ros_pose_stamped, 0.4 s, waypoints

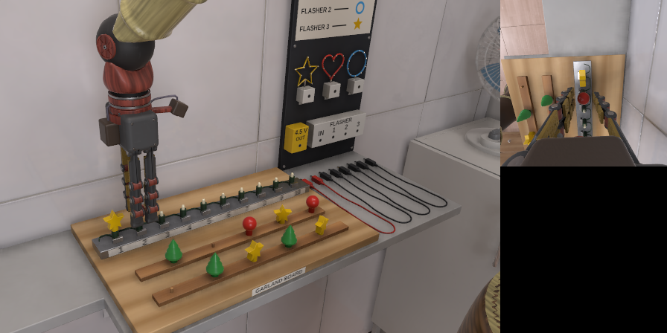R 585 420 87, 0 0 -100, 97 22 0, 40. Camera -124 525 518, 82 -36 -45, -38 -92 5
pose: {position: {x: 0.5850, y: 0.4205, z: 0.0866}, orientation: {x: 0.623, y: 0.782, z: -0.001, w: 0.001}}
gripper: {position: 0.0401}

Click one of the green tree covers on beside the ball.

pose: {position: {x: 0.5826, y: 0.4198, z: 0.1203}, orientation: {x: 0.623, y: 0.782, z: 0.000, w: -0.003}}
gripper: {position: 0.0431}
